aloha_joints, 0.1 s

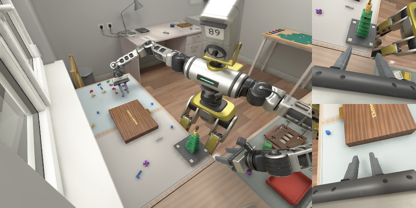R joints 88 103 -112 76 -42 83 -116, 259 -524 67, 16 66 -73, 97 -24 0, 27. L joints 59 87 -64 120 -51 72 -77, 306 233 157, -14 -69 -71, -98 20 0, 60. Torso joints 341. Base. Camera 763 273 759, -54 -52 -66, -69 72 0
[1.025, 1.514, -1.115, 2.102, -0.886, 1.259, -1.336, 0.54, 1.535, 1.797, -1.950, 1.321, -0.728, 1.447, -2.028, 0.25, 0.341, 0.000, 0.000, 0.000]

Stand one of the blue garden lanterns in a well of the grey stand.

[1.025, 1.514, -1.115, 2.101, -0.885, 1.259, -1.338, 0.54, 1.501, 1.638, -2.061, 1.002, -0.594, 1.569, -2.265, 0.25, 0.341, 0.000, 0.000, 0.000]
